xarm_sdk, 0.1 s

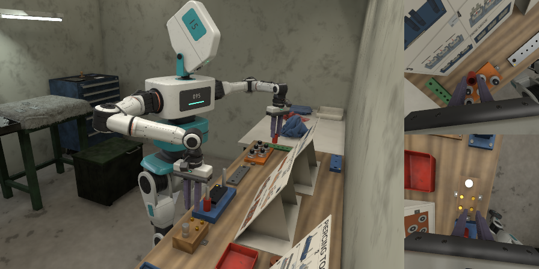R 465 -321 104, 0 0 -100, -94 -33 0, 25. L 332 443 162, 0 0 -100, -27 -96 0, 29. Base. Camera 1110 -936 687, -66 67 -33, 71 71 2
right.set_servo_cartesian([464.6, -321.1, 103.7, 179.9, 0.1, -70.9])
right.set_gripper_position(163)
left.set_servo_cartesian([331.7, 442.6, 162.4, -180.0, -0.2, -15.9])
left.set_gripper_position(193)
base.move(0.0, 0.0, 0.0)

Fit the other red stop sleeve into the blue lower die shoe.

right.set_servo_cartesian([464.6, -321.1, 103.6, 179.9, 0.1, -70.9])
left.set_servo_cartesian([336.2, 387.2, 187.4, -180.0, -0.2, -21.9])
left.set_gripper_position(0)
